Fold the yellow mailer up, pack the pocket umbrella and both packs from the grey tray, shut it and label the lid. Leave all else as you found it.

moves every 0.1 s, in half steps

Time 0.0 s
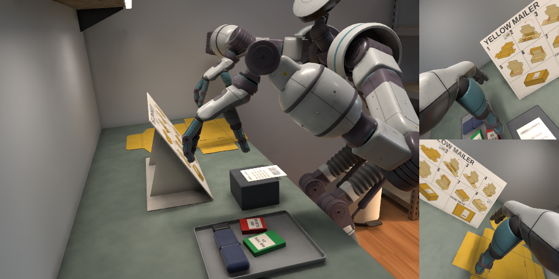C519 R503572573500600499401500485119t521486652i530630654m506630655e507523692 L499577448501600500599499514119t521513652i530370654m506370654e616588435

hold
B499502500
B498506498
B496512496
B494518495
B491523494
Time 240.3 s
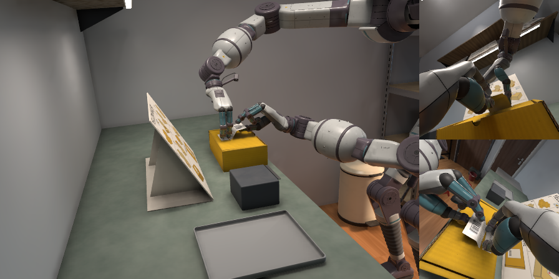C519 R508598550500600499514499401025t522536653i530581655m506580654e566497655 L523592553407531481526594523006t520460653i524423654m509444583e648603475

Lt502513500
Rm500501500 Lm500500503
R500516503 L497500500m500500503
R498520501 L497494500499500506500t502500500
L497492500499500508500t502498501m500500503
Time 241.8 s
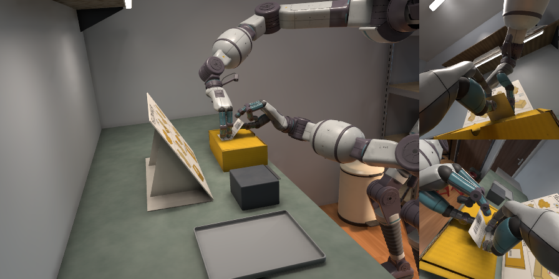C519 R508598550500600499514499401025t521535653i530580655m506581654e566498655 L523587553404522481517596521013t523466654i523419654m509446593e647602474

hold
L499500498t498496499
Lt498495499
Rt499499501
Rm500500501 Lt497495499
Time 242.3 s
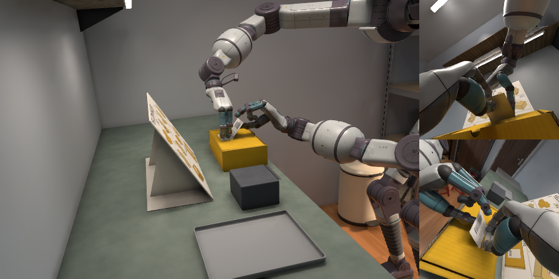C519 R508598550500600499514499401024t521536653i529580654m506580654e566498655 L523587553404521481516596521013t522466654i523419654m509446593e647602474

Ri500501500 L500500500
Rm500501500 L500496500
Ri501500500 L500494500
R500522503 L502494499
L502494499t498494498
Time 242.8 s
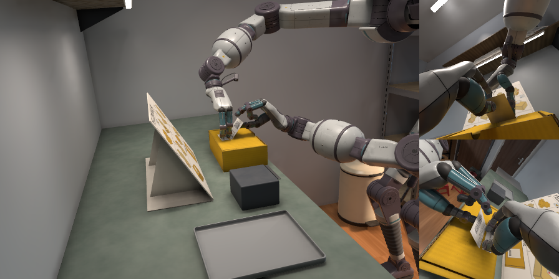C519 R508598550500600500514500401025t522536654i530581654m506581654e566497654 L523586553404521480517596521014t521467654i523419654m509446593e647602474

L503494500
L503494500t499492498
L503494500
Lt500490497
Rt498498500
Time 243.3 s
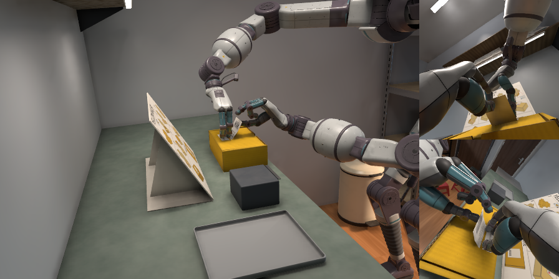C519 R508598550500600500514500401024t522536653i530581654m506581654e566497654 L524585553404520480516596521008t520461652i523419654m509446593e647602474

Lt501498499
Lt501504501
Rt498498500 Lt501505502
hold
hold
Rt499498501 L494504499
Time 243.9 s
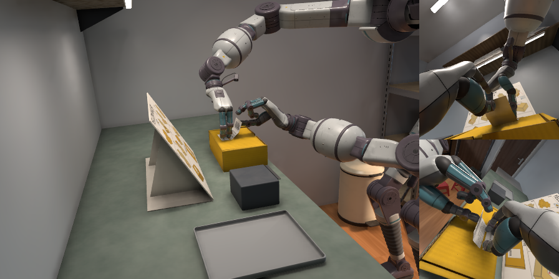C519 R508598550500600499514499401025t521535653i530581654m506581654e566498655 L524585553404521480516596521011t521464653i523419654m509446593e647602474

hold
Rt500500501i500499500m500499500
Rt500504499i500496499m500498499 L497504500
Rt500506498i500495499m500497499
Rt500499500i500501500m500501500
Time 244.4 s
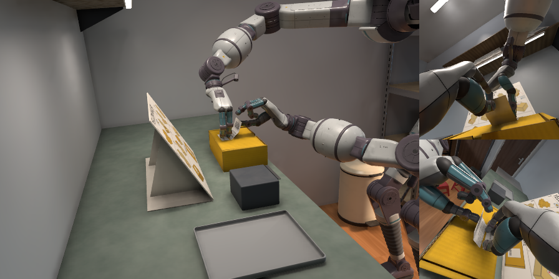C519 R508598551500600500514500401021t522537652i530577654m506579654e566497655 L524585553404521480516596521012t521464653i523419654m509446593e647602474

Rt500498501 L497502500
Rt499497502i500504501m500502501 L500498500
Ri500503501 L503492500
Rt499497501 L506490501e497498492
Re499506498 L508490501
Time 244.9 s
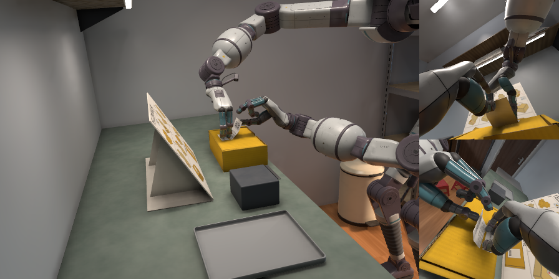C519 R508598550500600500514500401025t522536653i530581655m506581655e566497654 L524584553404521480516596521012t521464653i523419654m509446593e647602473

Ri499500500 L511492501
L519492505
L531492507
L539492508
Ri501500500 L545494508
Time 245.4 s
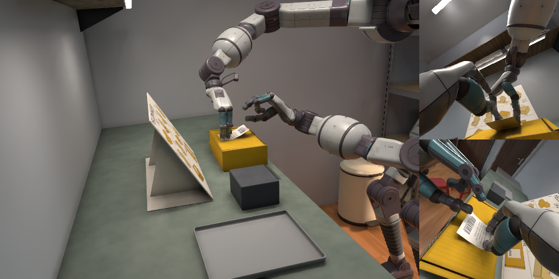C519 R508598550500600499514499401025t522535653i529581655m506581655e566496654 L531581554404521481517596521012t521464653i523419654m509446593e650603472

L536498507
L518502504
hold
hold
hold
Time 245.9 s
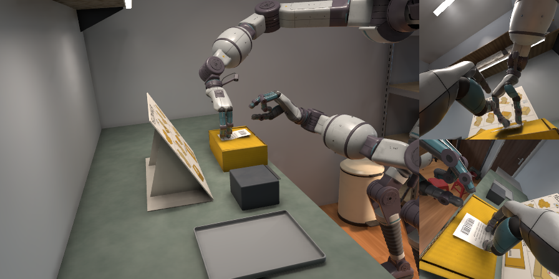C519 R508598550500600499514499401025t522536653i530581655m506581655e566496654 L537580555404521480516596521012t521464653i523419654m509446593e653605472

L515496463499506488500t500502500i499498500e516490449
R500520503 L532488427497510477500t500506500i499495500e538480402
R498514501i499499500 L537482398496512472500t500509500i499492500e549468374
R500508500t498496501 L530482398496514472500t501511500i499490500e547460378
R507508502 L517482398494514472500t501511500i499489500e542448378
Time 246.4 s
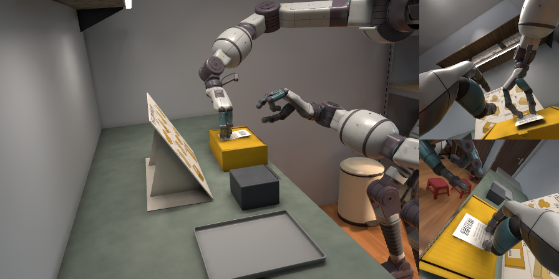C519 R508598550500600499514499401025t522535653i530580655m506581655e566496654 L543578538408536487534593517024t521473653i522411655m509446593e661599450

R514508505 L510480399494514472500t500511500i499489500e536436381
R518508507i500501500 L501480398496512472500t500511500i500489500e529422384
R521508507 L494480398496512472500t500511500i500489500e523412389
R521508504t503498501 L484478398496514472500t500511500i500489500e518404392
R519510505t504498501 L478480403495514471500t500509500i500492500e514400401
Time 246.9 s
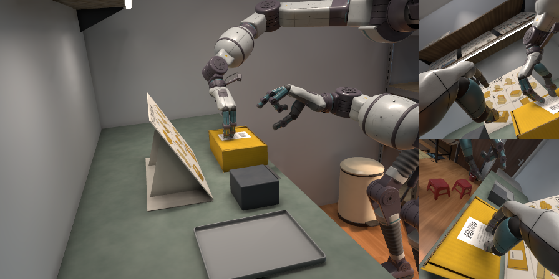C519 R512598551499600499515499401027t518534654i529581655m506581655e567495657 L544574513418557495556582508050t521490653i522393655m509446593e668580422

R519510505t505499500 L475484418495514471500e505404418
R521510507t506500500 L479486440496512472500e498414438
L488494469498508481500
Rt505500500
Rt505500500
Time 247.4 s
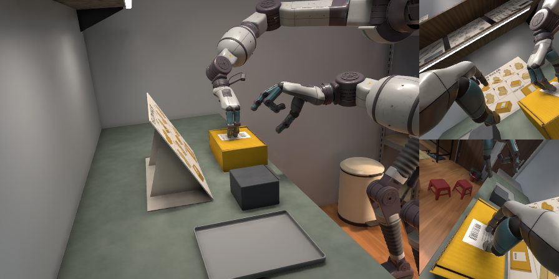C519 R515598552499600499515499401026t520534653i529581655m506581655e568494659 L540572500429571500571571500058t521495653i522389655m509446593e669563409

hold
R503508500
Rt503500501
hold
Rt503501501 L500500500
L502500499
hold
L500500500
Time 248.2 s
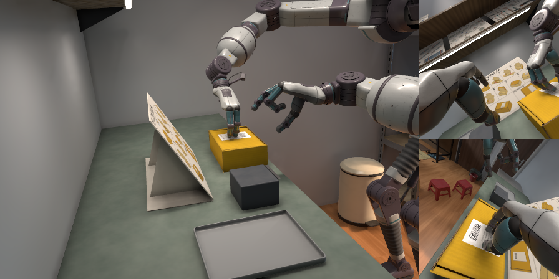C519 R515598552500600499515499401026t522535654i529581655m506581655e568494659 L540572500429571500571571500058t521495653i522389655m509446593e669563409

Rt502500500
hold
R510510503
R524510504
R536510507t502501500
R542510508
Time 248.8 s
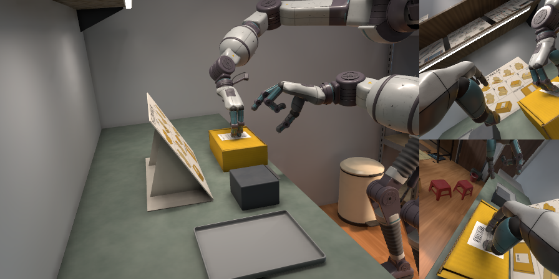C519 R519598552499600499515499401025t521536653i529581655m506581655e569493661 L540572500429571500571571500058t521495653i522389655m509446593e669563409

R543510510t503500500
R542510508
R533510507
R518512504t503498500
R507512502
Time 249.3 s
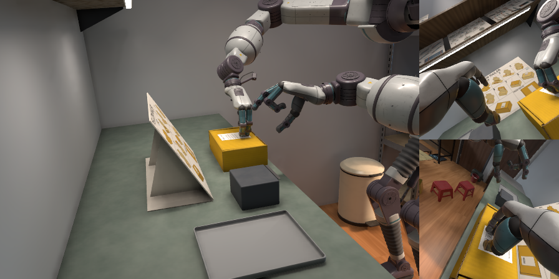C519 R527598554499600499515499401024t521537653i529581655m506581655e571491665 L541572500429570500570571500058t521495653i522389655m509446593e669563409

hold
R502512503t504498501
Rt504498501i501500500
Rt504497501
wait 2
R504488502t504496501
R504462505499502498500t504494501i500502500m500502500
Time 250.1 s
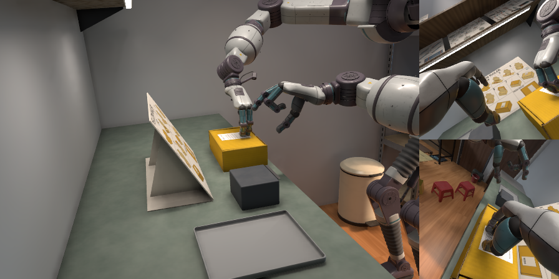C519 R527597554500600499515499401027t524534653i530581655m506581655e572491665 L540572500429571500571571500058t521495653i522389655m509446593e669563409

R498430514499514498500t500492501i500506500m500506500
R498414530500526500500t497492500i500509500m500509500e534450547
R497416548500534500500t497491500i500511500m500510500e549458566
R496430566500536500500t498491499i500511500m500510500e557476577
R491444580500536497500t499490500i499511500m500511500e561488579
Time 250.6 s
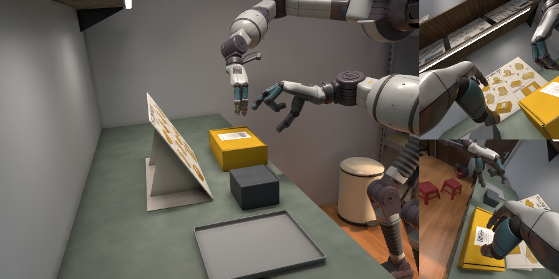C519 R526579563499600499493499400050t522523653i530593655m506593655e581482677 L540571500429570500570571500058t521495653i522389655m509446593e669562409

R491454586500536497500t499489500i499510500m500511500
R489460587502536499500t500489500i500511500m500511500e562468561
R491462586501534502500t500489500i500511500m500511500e562464553
R492466587502534499500t500489500i500511500m500511500
R489468590502534499500t500489500i500510500m500511500
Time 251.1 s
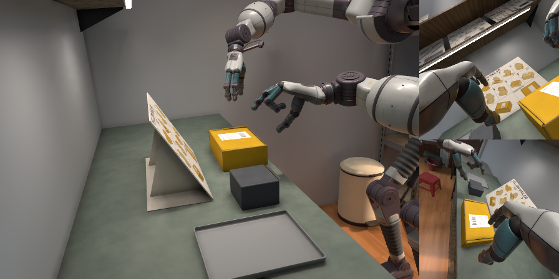C519 R523568586500600499460499408088t521504654i530613655m506613655e597476694 L540571500429570500570571500058t521495653i522389655m509446593e668564408

R490480576502534499500
R493488556503532500500e536468520
R497492532503522500500e518454501
R497494512503512500500e509460495
Re498488494
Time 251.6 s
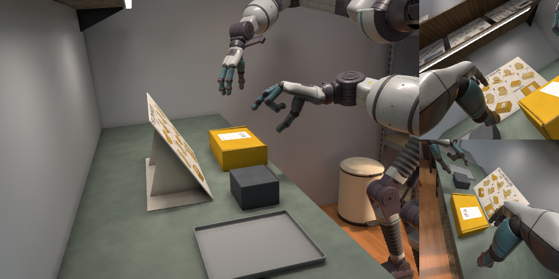C519 R522565597500600500443500418099t521498653i530617655m506618655e606470699 L540572500429571500571571500058t521495653i522389655m509446593e669563409

hold
hold
R501502502
hold
hold
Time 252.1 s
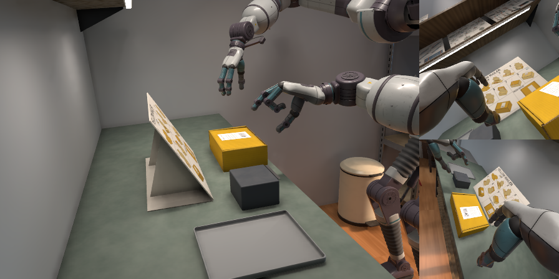C519 R522565597500600500443500418099t521498653i530617655m506618655e605470699 L540572500429571500571571500058t521495653i522389655m509446593e669563409

hold
hold
hold
hold
hold
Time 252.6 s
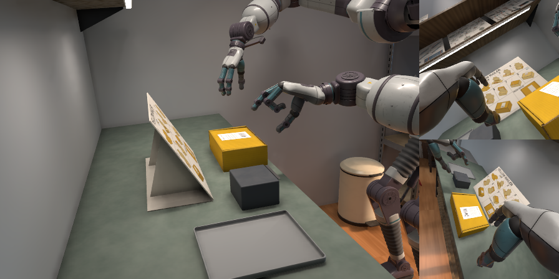C519 R522565597500600500443500418099t521498653i530617655m506618655e605470699 L540572500429571500571571500058t521495653i522389655m509446593e669563409

hold
hold
hold
hold
hold
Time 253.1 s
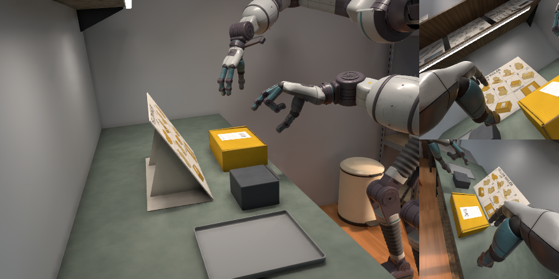C519 R522565597500600500443500418099t521498653i530617655m506618655e605470699 L540572500429571500571571500058t521495653i522389655m509446593e669563409

done
